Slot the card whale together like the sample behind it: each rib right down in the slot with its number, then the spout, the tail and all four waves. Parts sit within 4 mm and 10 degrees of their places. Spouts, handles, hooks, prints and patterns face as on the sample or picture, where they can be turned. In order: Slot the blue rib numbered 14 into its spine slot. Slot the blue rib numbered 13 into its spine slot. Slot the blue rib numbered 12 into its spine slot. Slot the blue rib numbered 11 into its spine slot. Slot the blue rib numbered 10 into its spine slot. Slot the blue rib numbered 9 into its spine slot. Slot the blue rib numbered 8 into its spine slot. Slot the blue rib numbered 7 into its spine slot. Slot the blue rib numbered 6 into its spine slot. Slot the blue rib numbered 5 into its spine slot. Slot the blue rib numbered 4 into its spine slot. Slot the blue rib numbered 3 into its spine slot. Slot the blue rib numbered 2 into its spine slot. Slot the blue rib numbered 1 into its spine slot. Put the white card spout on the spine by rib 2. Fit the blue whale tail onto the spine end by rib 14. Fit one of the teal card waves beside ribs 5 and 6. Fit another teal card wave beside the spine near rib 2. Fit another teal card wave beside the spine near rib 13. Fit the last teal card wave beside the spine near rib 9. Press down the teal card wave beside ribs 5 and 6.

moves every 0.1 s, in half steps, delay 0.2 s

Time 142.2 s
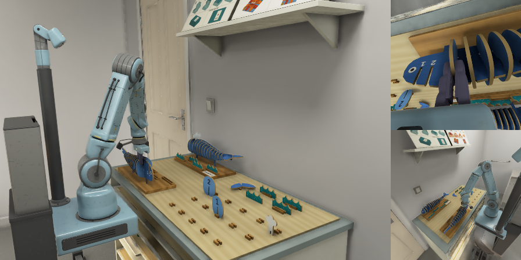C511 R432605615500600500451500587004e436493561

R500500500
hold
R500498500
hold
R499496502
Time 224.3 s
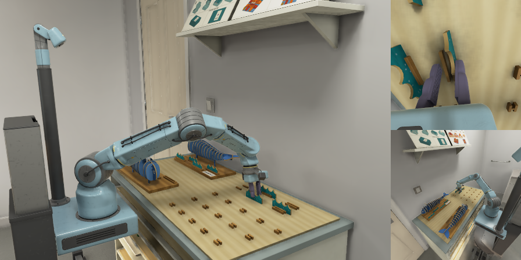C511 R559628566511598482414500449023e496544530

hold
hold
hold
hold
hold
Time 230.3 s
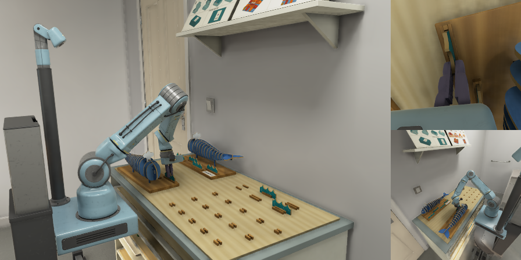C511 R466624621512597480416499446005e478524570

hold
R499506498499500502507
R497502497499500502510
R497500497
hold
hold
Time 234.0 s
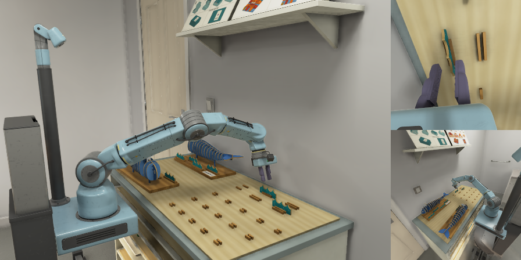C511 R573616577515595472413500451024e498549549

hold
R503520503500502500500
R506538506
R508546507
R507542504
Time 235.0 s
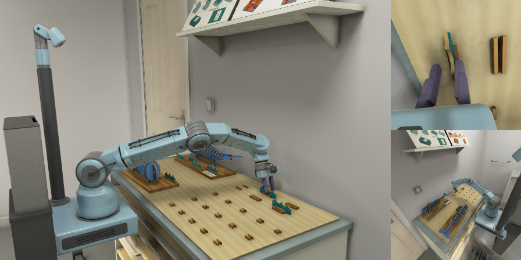C511 R576628577516595471413500452024e501559552

hold
hold
hold
hold
hold
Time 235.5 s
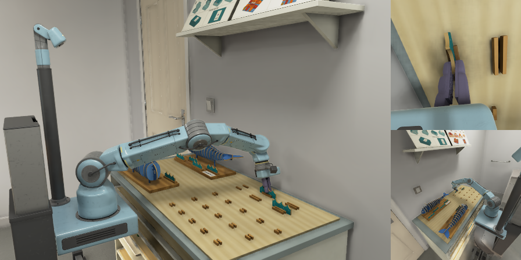C511 R576628577516595471413500452005e501559552

R500496500
R500478500
R499454502e493480496
R489432507
R476424516
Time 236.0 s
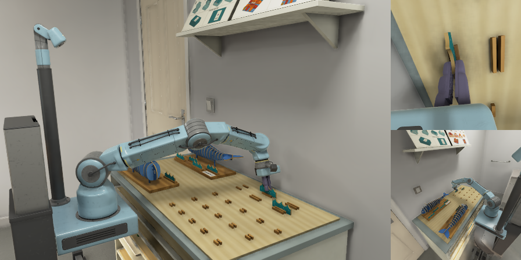C511 R576625577516595471413500451005e501558552

R448438534
R423462552498498499500
R413484559e472444502
R410496560499500502500e477458506
R410502560499500502500e479464514
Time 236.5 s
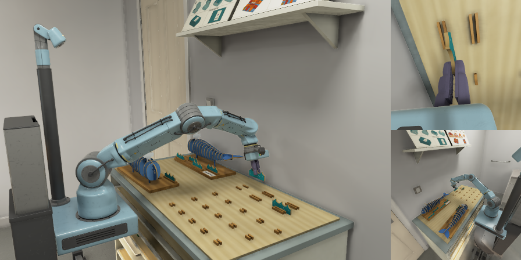C511 R563610586517594471413500450005e495542551

R410502562e477468520
R408502562e478472525
R408502562499500502500e479474527
R410500560499498502500e480478531
R410502560498498501500e479484535
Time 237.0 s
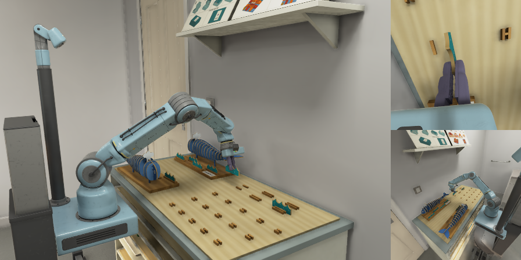C511 R538610603517594470413500450005e488532555

R410502560e480488538
R410502562e479488542
R408502560e480492544
R408500562498498501500e479496548
R408500562
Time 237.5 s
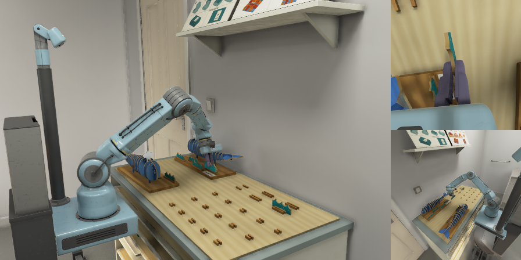C511 R513610620517594469414499449004e482527565

R408502562
R408502562
R410502562e475508555
R408500562498498499500e474512557
R410500560
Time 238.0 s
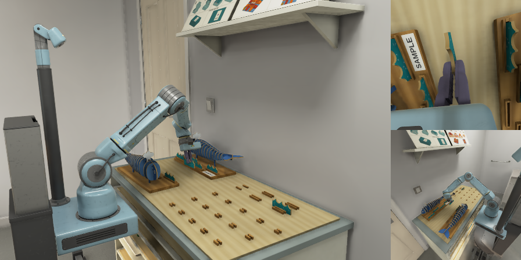C511 R487611637517593468414498449004e475526579

R410502560498500501500
R410504560
R408502562
R406500561500498500500e456520562
R410502560e457526560
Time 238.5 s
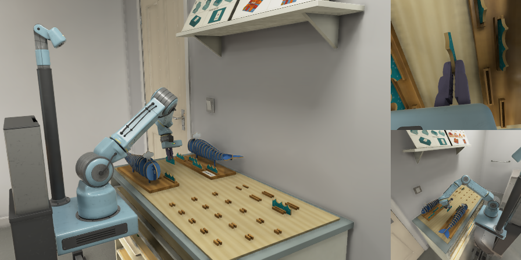C511 R462611653517593466415496448004e466530596

R410504560498498499500e448526561
R408502562e439526563
R410504560e436528560
R413512559e436534558
R417522554498498501500e437542556
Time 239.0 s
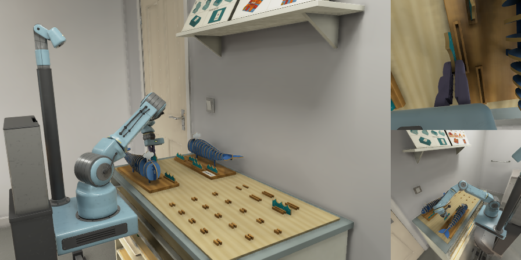C511 R435612671517592465415496447004e448537616

R443534537e455542543
R466538521e477534526
R487524509
hold
hold
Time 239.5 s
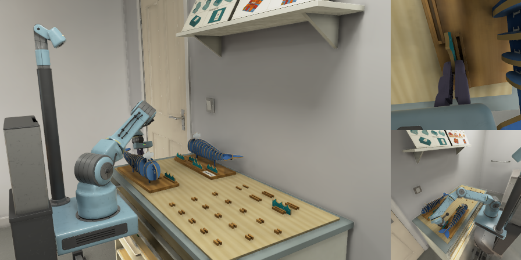C511 R421619680517592464416495446004e438546626

hold
R500502500497500503500
R498502501493500508500
R496504501489500515500
R494504500485500521500
R494504500485500521500
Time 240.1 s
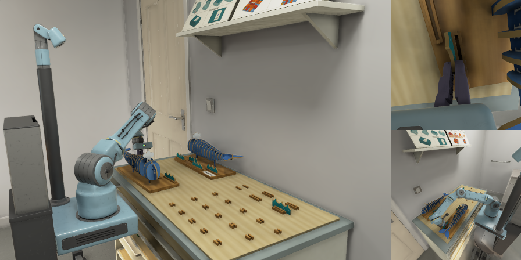C511 R420619681514591462416491446004e438548627

R494502500486500517500
R496502499490500512500
R498504499
R500506500
hold
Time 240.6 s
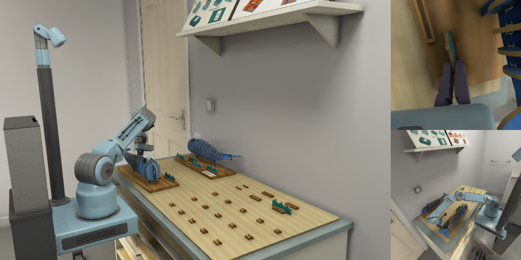C511 R419620681499587451419471449004e437554629

R501502502
R503502503
R503500503501498498500
R503502505501500496500
R499502504505500491500
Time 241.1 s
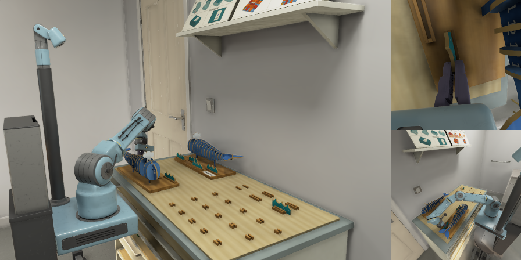C511 R419621681499587451419471449004e437555630

R495504503509500484500
R493504502512500481500
R493504502512500483500
R494506500513500485500e504488493
R494510498514500488500
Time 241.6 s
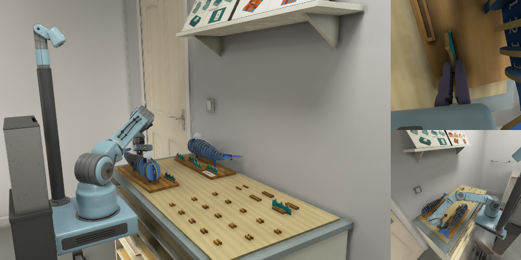C511 R419621681511589457417484447004e435551629

R497514497514500494500
R497516497516500501500
R499516496513500504500
R499516496508500502500
R499518498
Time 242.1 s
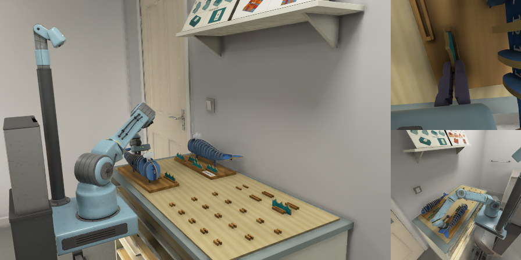C511 R418623681517593468416497446005e438548627

R499516498
R499512498499500502500
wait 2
R499506498499500502507
R499502498499500502510
R499500498
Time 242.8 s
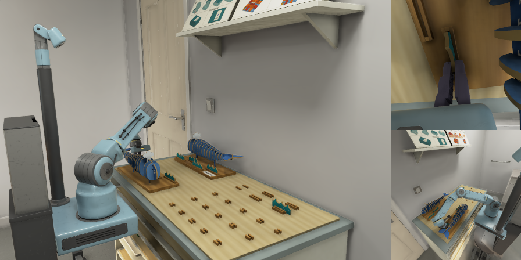C511 R418624681517594472416499446005e440548626

hold
hold
hold
R498496499
R497490497
R497474497
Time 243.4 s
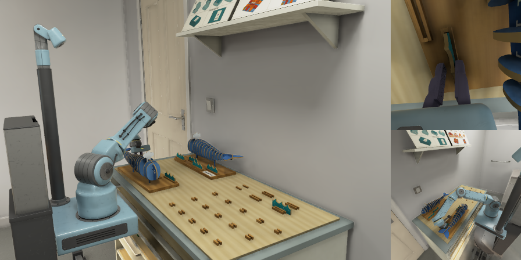C511 R418624680516594471416498446016e440548626

R500456500
R507438496
R517430486502502501500e511456472
R540444464e538456457
R565468445502500501503
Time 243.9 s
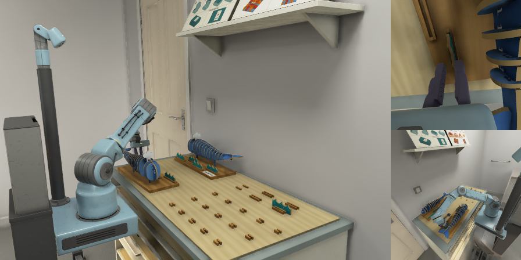C511 R418614680516594471416498446016e439541623

R579486434501502502503
R580498430
R580502430e562474433
R577502432502500501500e558478432
R580504430e553478430
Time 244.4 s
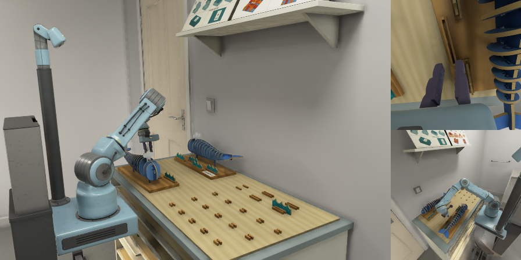C511 R435606665515595473415498447019e453530607

R580504430e544480430
R580502430502502501500e541480429
R580502430502502501503e539482428
R580504430e534486431
R579504432e529488432
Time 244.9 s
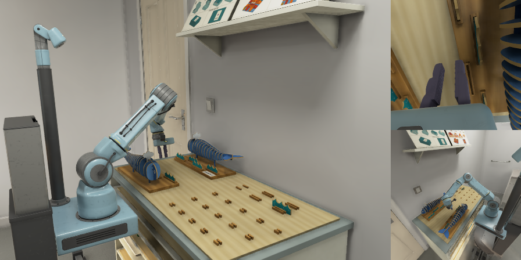C511 R457607646515596474415499448019e467524588

R580502430502502501500
R580502430
R579504432
R579504434502500501500e520498435
R580504430e521500433
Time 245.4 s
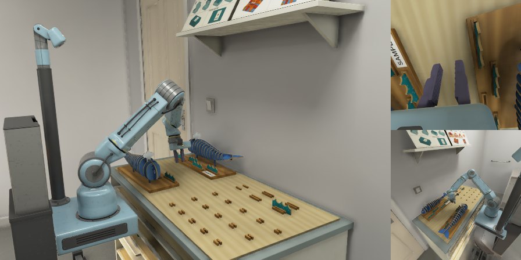C511 R479608627514596475414499449022e475520568

R581504428502502501500e517500436
R581504428e514502440
R582504431e513506443
R579502432
R580502430502502501503
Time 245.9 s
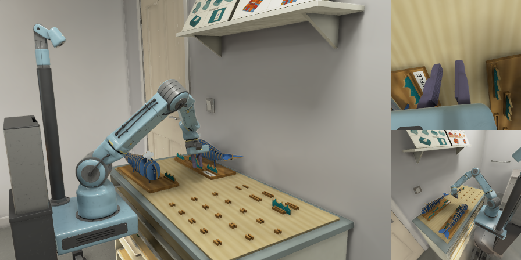C511 R501609608513596477414499450022e480520551

R578504430502502501503
R581504428e515516452
R580504430502500501500e516520455
R579504432e514522460
R580504430e513524464
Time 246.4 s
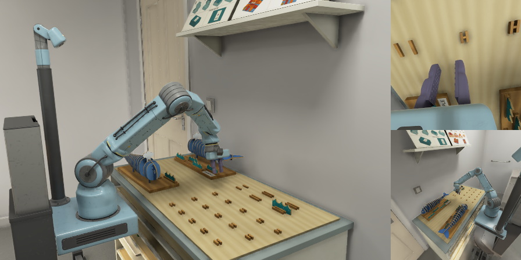C511 R523610589512597477413499450025e483522537

R580504430500502500500e516526467
R580504430
R582504431502502501500
R580504430
R577504432e519538479
